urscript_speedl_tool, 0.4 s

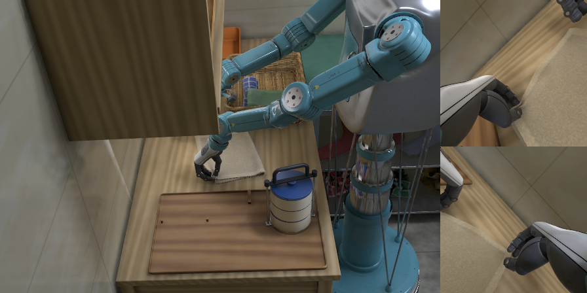R -136 1151 1544, 5 100 0, -100 5 -8, 12, tips 16 34 123, 21 61 125, 4 61 125. L -112 1203 1341, 24 97 1, 97 -24 3, 4, tips 16 -40 121, 21 -59 124, 4 -60 124. Base. Camera 1221, -5 63 78, 100 7 0

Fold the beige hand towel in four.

speedl(in_tool([0.001, 0.009, 0.000, 0.00, 0.00, 0.00]), a=5) # right
rq_move(239) # right
set_thumb([0.000, 0.003, 0.003]) # right
set_index([0.000, -0.007, 0.002]) # right
set_middle([0.000, -0.007, 0.000]) # right
speedl(in_tool([0.000, 0.005, 0.000, 0.00, 0.00, 0.00]), a=5) # left
rq_move(255) # left
set_thumb([0.001, -0.006, -0.001]) # left
set_index([-0.001, 0.005, 0.000]) # left
set_middle([0.001, 0.004, -0.001]) # left
set_base([0.000, 0.000, 0.000])
